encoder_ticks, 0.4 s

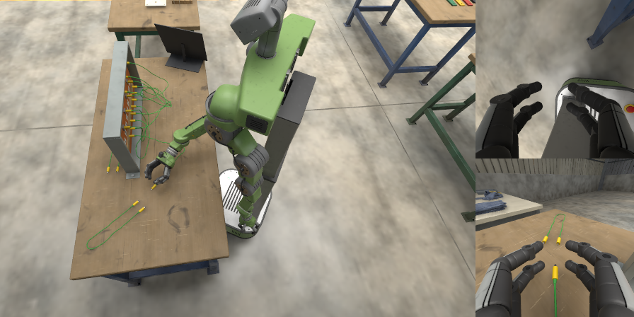R joints -47 -6 55 18 102 -35 -5, 395 335 917, 17 94 -31, 98 -18 0, 34, tips 18 -25 146, 18 25 146, -18 25 147, -18 -25 147. L joints -17 -52 34 21 1 -24 -153, -147 275 571, -27 11 -96, 96 1 -27, 40, tips 18 28 147, 18 -28 147, -18 -28 147, -18 28 147. Torso joints 808. Base. Camera -113 711 2112, 12 -48 -87, -92 -38 8
1508,1984,2675,2253,3206,1646,1992,34,18,-25,146,18,25,146,-18,25,147,-18,-25,147,1856,1462,2434,2287,2061,1778,309,40,18,28,147,18,-28,147,-18,-28,147,-18,28,147,808,0,0,2048

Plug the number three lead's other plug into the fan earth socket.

1504,1998,2641,2263,3223,1656,1970,26,18,-21,146,18,21,146,-18,20,147,-18,-20,147,1855,1462,2434,2287,2061,1778,309,40,18,28,147,18,-28,146,-18,-28,146,-18,28,146,808,0,0,2048
